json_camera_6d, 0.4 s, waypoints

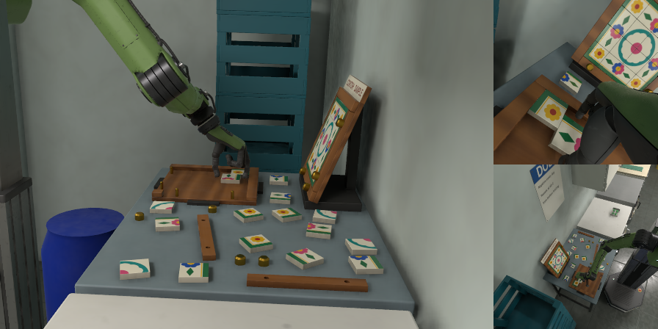R -43 24 1401, -2 97 25, 100 3 -4, 41, tips 15 8 124, 15 86 126, 6 43 74, -10 40 66. Base. Camera 1283, 3 -96 -27
{"arm": {"position": [-0.043, 0.024, 1.401], "rotation": [0.042, -0.246, 0.968, 0.999, 0.030, -0.036], "gripper": 0.041, "thumb": [0.015, 0.008, 0.124], "index": [0.015, 0.086, 0.126], "middle": [0.006, 0.043, 0.074], "ring": [-0.010, 0.040, 0.066]}, "base": [0.000, 0.000, 0.000]}

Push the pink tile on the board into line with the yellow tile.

{"arm": {"position": [-0.079, 0.011, 1.395], "rotation": [0.041, -0.249, 0.968, 0.998, 0.058, -0.027], "gripper": 0.041, "thumb": [0.015, 0.008, 0.124], "index": [0.014, 0.086, 0.126], "middle": [0.006, 0.044, 0.073], "ring": [-0.010, 0.041, 0.065]}, "base": [0.000, 0.000, 0.000]}
